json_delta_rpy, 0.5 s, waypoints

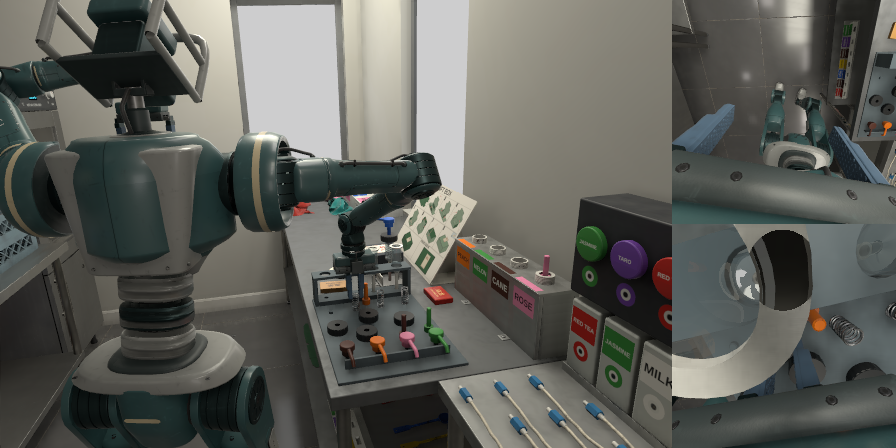R 406 -346 59, 0 -1 -100, 26 -97 1, 20. L 322 144 487, 0 0 -100, 0 -100 0, 110. Base. Camera -722 -405 595, 96 9 -28, 8 -100 -5

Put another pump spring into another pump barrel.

{"right": {"position": {"x": 4.3, "y": 1.1, "z": 42.3}, "rotation": {"roll": 0.1, "pitch": -0.1, "yaw": 0.0}, "grip": 0.16}}
